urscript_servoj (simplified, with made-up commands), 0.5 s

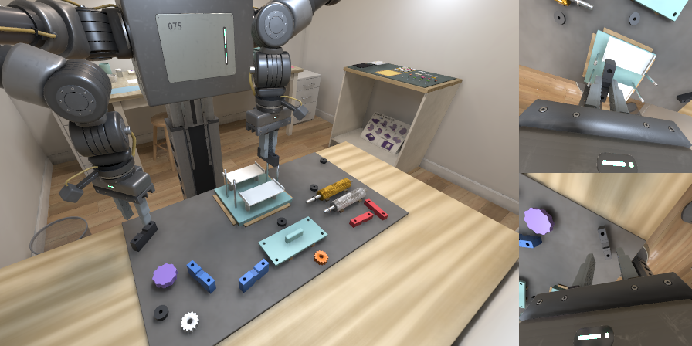R joints 106 41 -124 127 -64 -4 39, 415 -288 92, 0 0 -100, -75 -67 0, 40. L joints 115 5 -117 118 -57 12 29, 418 61 164, 0 0 -100, 16 -99 0, 15. Torso joints 769. Base. Camera 880 -238 497, -69 41 -59, 50 87 1
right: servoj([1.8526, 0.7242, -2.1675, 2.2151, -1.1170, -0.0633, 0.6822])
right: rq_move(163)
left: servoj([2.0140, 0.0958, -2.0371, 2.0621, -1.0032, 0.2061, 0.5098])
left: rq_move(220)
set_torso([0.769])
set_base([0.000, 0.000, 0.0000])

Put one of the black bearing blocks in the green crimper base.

right: servoj([1.8530, 0.7231, -2.1674, 2.2163, -1.1176, -0.0640, 0.6843])
left: servoj([2.0284, 0.1175, -2.0357, 2.1206, -1.0018, 0.1949, 0.4173])
left: rq_move(255)
set_base([0.000, 0.000, 0.0003])
